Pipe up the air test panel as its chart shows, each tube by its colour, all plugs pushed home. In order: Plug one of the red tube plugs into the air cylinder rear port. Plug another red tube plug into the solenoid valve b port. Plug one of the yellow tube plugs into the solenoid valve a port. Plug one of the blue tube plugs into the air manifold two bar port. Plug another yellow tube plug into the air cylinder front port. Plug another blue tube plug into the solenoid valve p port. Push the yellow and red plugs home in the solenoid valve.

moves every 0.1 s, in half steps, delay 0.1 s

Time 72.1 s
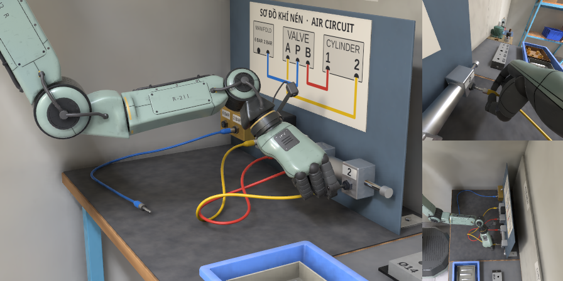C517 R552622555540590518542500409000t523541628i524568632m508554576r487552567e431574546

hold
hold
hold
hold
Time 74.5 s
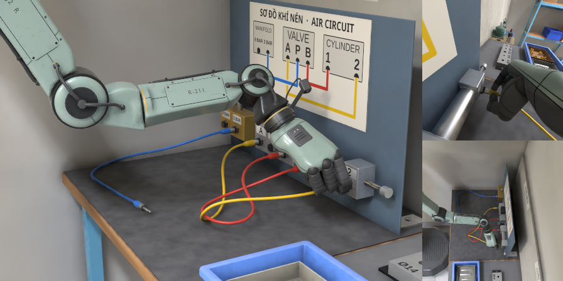C517 R559622558539590518540501409000t520543628i524568632m508554576r487551568e438570549

R513496517
R509498510
R506500506
R502502502
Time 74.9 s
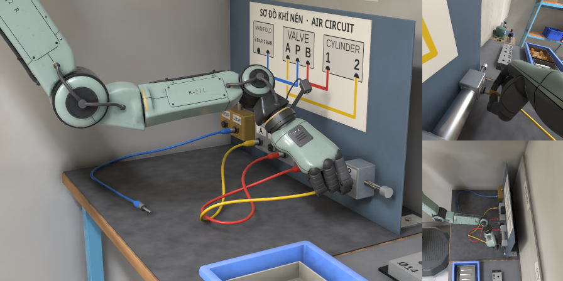C517 R559622558540590518541500409000t520543628i524568632m508554576r487551568e438570549

R500502502
R500502502
R502502500
hold
hold
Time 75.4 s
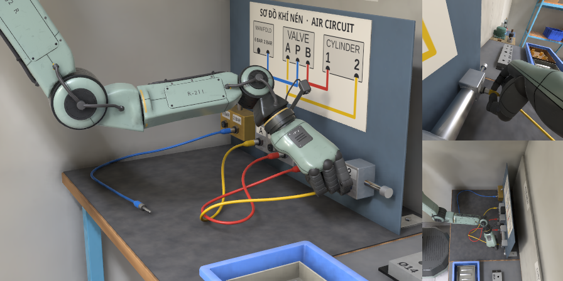C517 R559622558540590519542500409000t521543628i524568632m508554576r487551568e438571549

hold
hold
R502504500e502488502
R502504502e502476502
Re502468502
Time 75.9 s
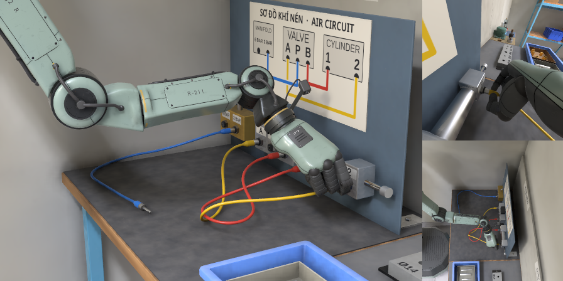C517 R559622558540590518542500409000t521543628i524568632m508554576r487551568e438570549

Re504464502
Rt505524486i506476483e504462502
Re506462502
R500502502e506464502
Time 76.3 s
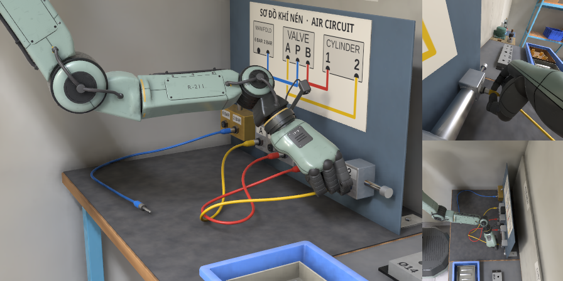C517 R559622558540590519542500409000t521543628i524568632m508554576r487551568e438562549

Re506468502
Rt504521487i505477484r500501499
R502500500t505523485i506476482e504488502
Rt504522486i505477483
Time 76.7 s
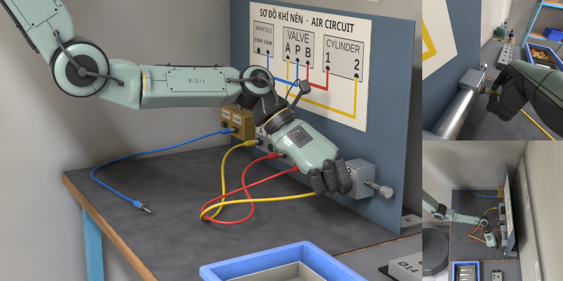C517 R559622558540590519542500409000t521543628i524568632m508554576r487551568e439556549

Rt504524486i505476483
hold
hold
R502502504t502514493i502485492
R504502506t500501499i500498499
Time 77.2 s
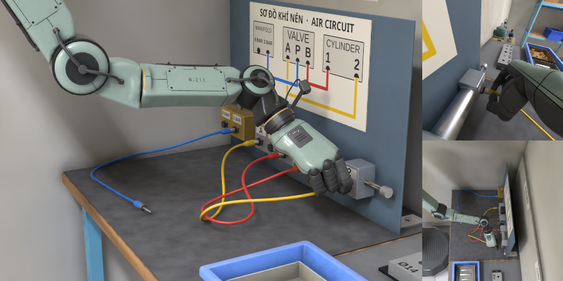C517 R559622558540590518541500409000t521543628i525568632m508554576r487552567e439555549

R504502504500498502500t500499500i501500500
R502500504i501501500
R494484500t501499500i500501500
R480468497t501498500
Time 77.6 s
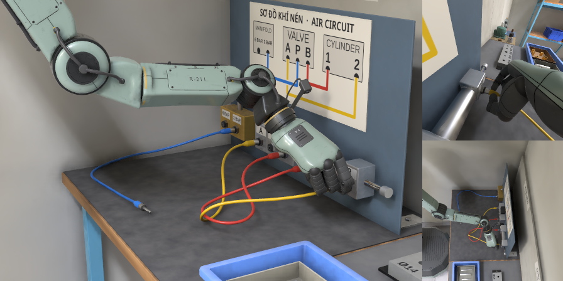C517 R559621558539590519542501409001t520542628i525570632m508554576r487552567e440555549

R452470504502502500500t500495500i499504499
R425482512504506498500t501493500i499508499m500499506r500498505
R411494520506508498500t501495500i499506499m500498509r500498506
R405504525508510500500t501499501m500498509r500499506
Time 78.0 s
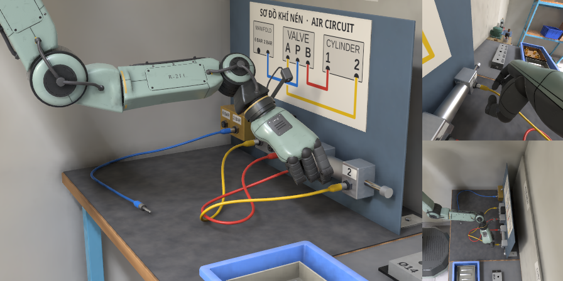C517 R547616560540589519539502408009t521536628i524576631m508553579r487551570e429560547

R400508529508510500500m500500507r500499507
R400508529508508500500m500501505r500499506
R401508527508508500500r500499505
R399506527508510500500r500499502
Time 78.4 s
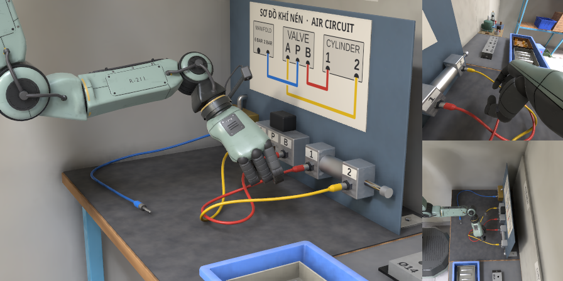C517 R525617566542588522533508406010t522536629i523577631m508552588r487549578e412565544

R398508529508510500500
R400508529510510500500
R402508529510508500500
R401508527508508502500
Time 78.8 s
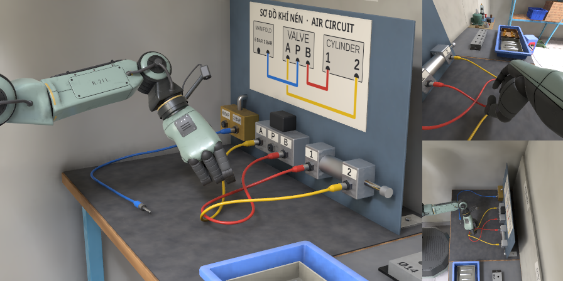C517 R503618572545586524525514404010t522536629i523577631m508552589r487548579e398567538

R399508527508510502500m500500501
R398508529510510500500
R400508529510508500500
R401510527508510502500t500499500
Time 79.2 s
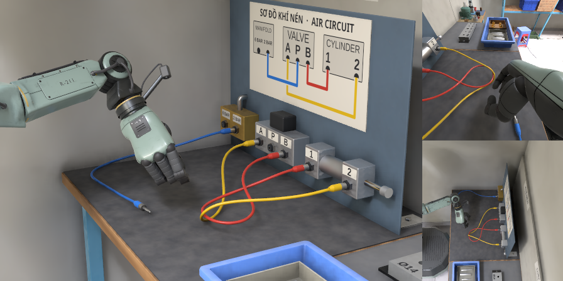C517 R481620579547584526518519404010t522536629i523577631m508552590r487548579e389567530

R401514527506512504500
R404520529502514508500t501498500i500502500
R415530528497520512500t501497500i500503500
R429538524493522514500t500498500i500501500
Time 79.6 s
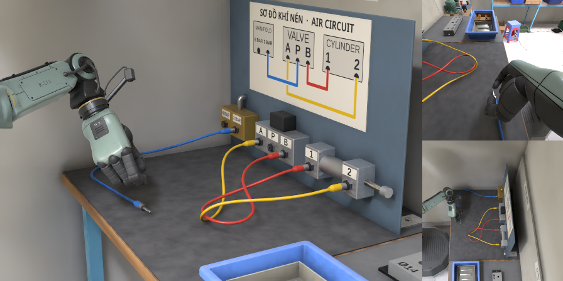C517 R460623585547585523508522403012t522535629i523578631m508552590r487548579e388566524

R447532519491518514500t500497500i500502500
R465522512493514512500
R482512505496508508500
hold
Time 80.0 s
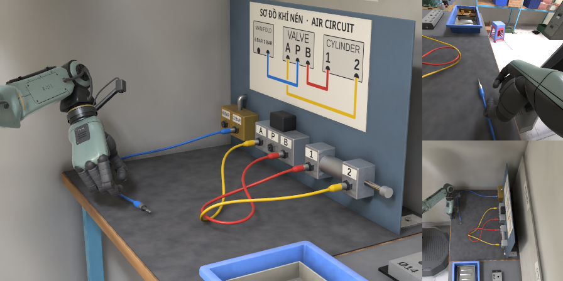C517 R449629588543589513494517402016t522532629i523581631m508552590r487548579e392567531

hold
hold
R510510499494502502500t500499500i499502500
R520520497488506503500t500498500
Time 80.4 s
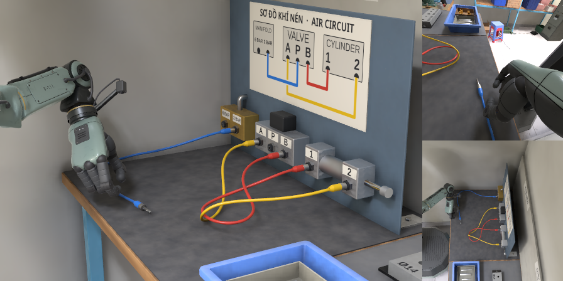C517 R449630587542590511493516401016t522531629i523581631m508552590r487548579e392567532

R528524495484508503500
R530528496482508503500
R524528497486506503500
R516524497490504501500t500501500
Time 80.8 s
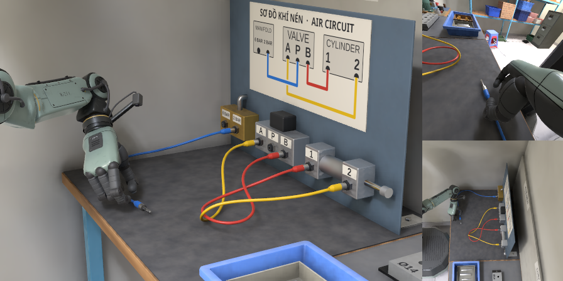C517 R455636586540592498487503401019t522530629i523583631m508552590r487548579e396567541

R514520499
R514518503t500502500i500498500
R521510511t500501499i500498499
R529502517t500503499i501496499m500500498r500500499
